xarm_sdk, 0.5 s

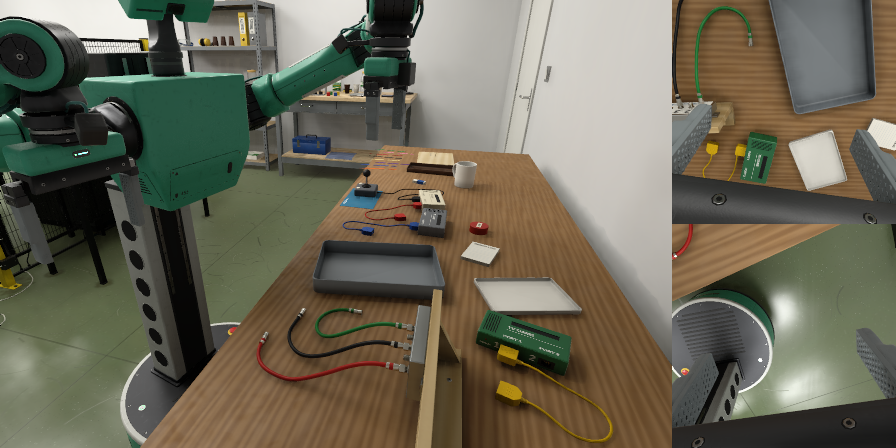R 392 -424 299, 0 0 -100, 0 -100 0, 110. L 606 21 381, 0 0 -100, 0 100 0, 110. Base. Camera 879 -653 511, -45 79 -41, 87 49 0
right.set_servo_cartesian([391.8, -424.2, 299.0, -179.9, 0.1, 0.0])
right.set_gripper_position(850)
left.set_servo_cartesian([606.4, 21.0, 381.2, 179.9, -0.1, -179.9])
left.set_gripper_position(850)
base.move(0.0, 0.0, 0.0)

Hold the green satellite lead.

right.set_servo_cartesian([392.6, -424.8, 299.0, -180.0, 0.1, 0.0])
left.set_servo_cartesian([606.8, 20.6, 380.9, 180.0, -0.1, -180.0])
base.move(33.8, -145.4, 6.2)
